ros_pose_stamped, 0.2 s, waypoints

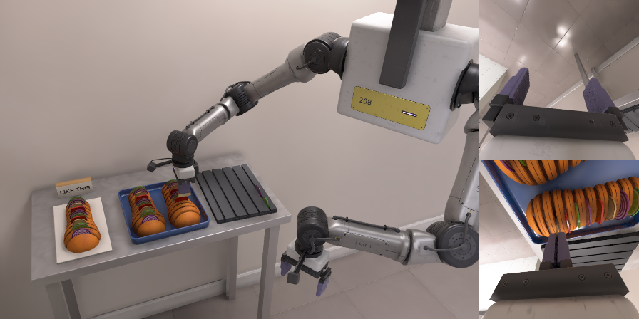R 376 -509 113, 0 0 -100, -53 -85 0, 2. L 451 -3 107, 0 0 -100, 0 -100 0, 94. Camera 1164 311 917, -68 -51 -52, -62 78 4
right_pose: {position: {x: 0.3763, y: -0.5092, z: 0.1131}, orientation: {x: 0.961, y: -0.275, z: -0.001, w: 0.001}}
right_gripper: {position: 0.0020}
left_pose: {position: {x: 0.4510, y: -0.0035, z: 0.1067}, orientation: {x: -1.000, y: 0.000, z: -0.001, w: 0.000}}
left_gripper: {position: 0.0940}

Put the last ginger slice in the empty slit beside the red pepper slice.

right_pose: {position: {x: 0.3823, y: -0.5098, z: 0.1120}, orientation: {x: 0.969, y: -0.247, z: -0.001, w: 0.001}}
right_gripper: {position: 0.0044}
left_pose: {position: {x: 0.4497, y: -0.0030, z: 0.1066}, orientation: {x: -1.000, y: 0.000, z: 0.000, w: 0.000}}
